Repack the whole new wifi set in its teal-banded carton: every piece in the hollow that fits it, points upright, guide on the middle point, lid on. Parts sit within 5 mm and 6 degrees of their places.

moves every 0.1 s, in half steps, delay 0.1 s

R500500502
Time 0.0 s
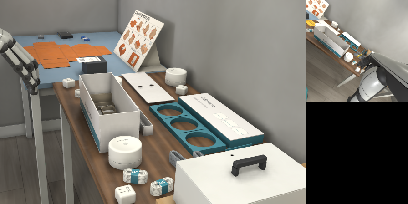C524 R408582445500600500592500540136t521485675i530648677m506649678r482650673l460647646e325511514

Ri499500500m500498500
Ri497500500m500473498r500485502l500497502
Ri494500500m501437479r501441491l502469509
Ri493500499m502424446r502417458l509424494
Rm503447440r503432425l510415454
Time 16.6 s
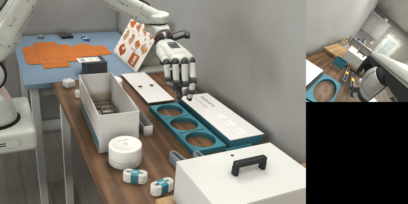C524 R530615526512595470535468412030t521531676i522603677m509562605r486557594l469556584e415525539

hold
hold
hold
hold
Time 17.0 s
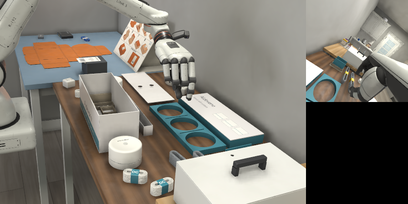C524 R530615526513595470535468412030t521531676i522603677m509562605r486557594l469556584e415525539

R496500494i500502500
R492506472502498500500t500504500i500497500
R485514446504496502500
R477524420506494504500t500504500
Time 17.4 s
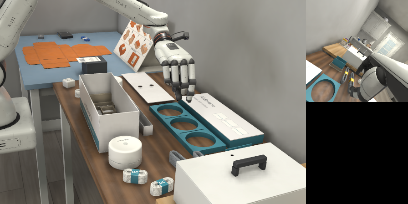C524 R528617520512595472536469412026t522534676i522601678m509562605r486557594l469556584e414523537

R473528404508492504500t500503500i500497500
R473528400508492502500
R473528400508494502500i500497500
R471530398508494504500t500499500i500501500
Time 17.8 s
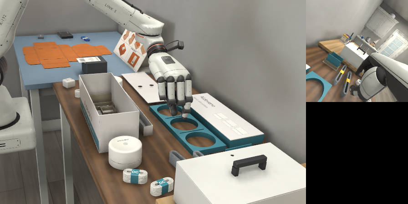C524 R523624499511597478542476413022t522536676i522598678m509562605r486557594l469556584e408519528

R471528400508492504500t500504500i500497500m500500499r500500499l501500499
R471528400506492504500t499500500i499500500m499500500r500499500l501500500
R471528398506494504500t500501500i500499500
R473530400506494504500t500507499i500493499m500500498r500500498l500500498
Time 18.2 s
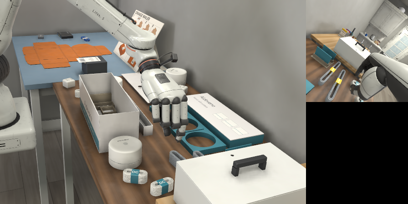C524 R517631478508599485548483414021t521537676i522598678m508562605r486557594l470556584e404517520

R475528404504492502500t500499500i500501500m500500501r500501500l500500501
R477522422504494502500t500504499i500496499m500500499r500501499l500500499
R485514446502496502500t500496501i499501501m500500502r500500501l500500501
R490506468
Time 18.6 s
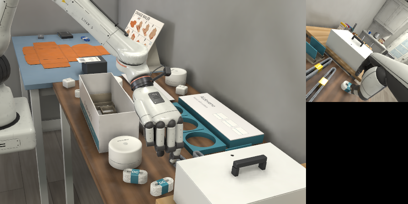C524 R512636461506599490553488416017t521540676i522595677m509561604r486557593l470556584e404518514

R494504482
Rt500498500
R498500498500500500500
hold
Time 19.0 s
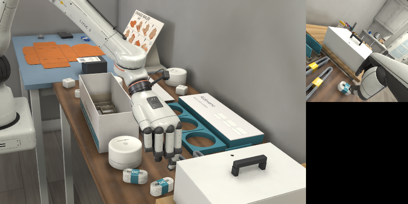C524 R512637459506599489553488416021t521537677i521596678m509561605r486557593l470556584e404518513

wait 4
R498498502
hold
hold
hold
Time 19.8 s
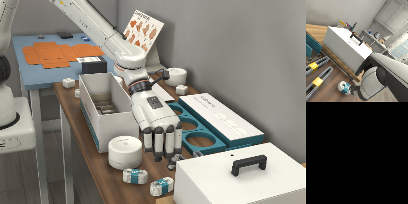C524 R511637459506599489553488416021t521537677i521596678m509561605r486557593l470556584e404518513

R498520502
R498542504
R498556504
R498556502
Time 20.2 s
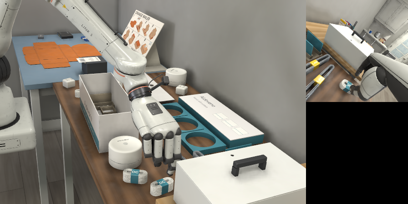C524 R511644459506599489553488416021t521537677i521596678m509561605r486557593l470556584e408520512

R498552502
R498540500
R498530500
R498520500
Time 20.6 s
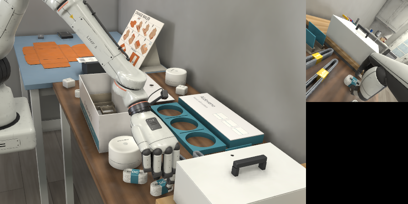C524 R511654459506599489553488416021t521537677i521596678m509561605r486557593l470556584e414523511

R498510502
hold
hold
R498498500t500503500i500496500
Rt500505500i500494500
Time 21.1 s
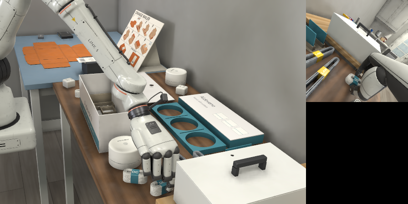C524 R511656459506599489553488416021t521537677i521596678m509561605r486557593l470556584e415523511

Rt500505500i500493500
Rt500505500i500494500
Rt500501500i500496499
Rt500506498i501492497m500500498r500500498l501500499
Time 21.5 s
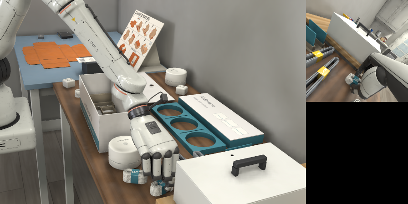C524 R511656459506599489553488416014t521541677i521591679m509561605r486557593l470556584e415523510

Rt501511497i502488496m500499495r500500496l501500496
Rt501513497i502488497r500500496
Rt501514496m500500495r500500496l501501496
Rt501513497m500500495r500500496l501501496
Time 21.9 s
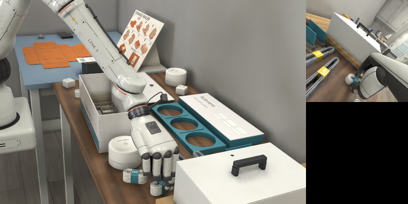C524 R511656459506599489553488416012t521541677i522588678m509561601r486557589l470556580e415523510

Rr499500496
Rm500500496r499501496l500501497
Rm500500496r500501496l500501497
R498494500
